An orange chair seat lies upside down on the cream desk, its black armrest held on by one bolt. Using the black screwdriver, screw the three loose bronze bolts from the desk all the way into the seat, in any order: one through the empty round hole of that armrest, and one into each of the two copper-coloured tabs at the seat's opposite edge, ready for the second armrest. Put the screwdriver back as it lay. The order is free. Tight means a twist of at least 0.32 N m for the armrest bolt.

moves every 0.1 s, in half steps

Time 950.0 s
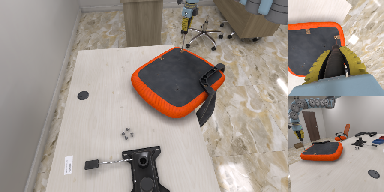C551 R562650505500600500560500580018e571562453

R498494502498454500500
R500498502500414500500e503480506
R500498502500396500500
R498498502500392500500
R500500500500390500500
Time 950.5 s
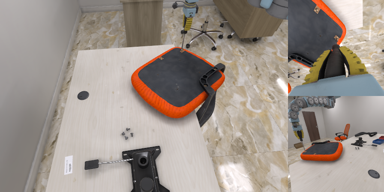C551 R561650505501600500478500598018e572558456

R500498502498388502500
R498496504498388502500
R500498502500390500500
R500500500500390500500
R500500502498390500500
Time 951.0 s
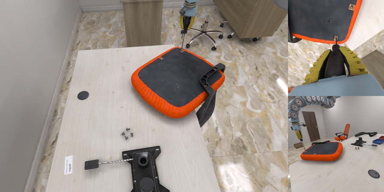C551 R561650505501600500404501527018e575553460

R500498504498390500500
R498498504500390502500
R498498502500390502500
R498498502500390502500
R498500502498390500500
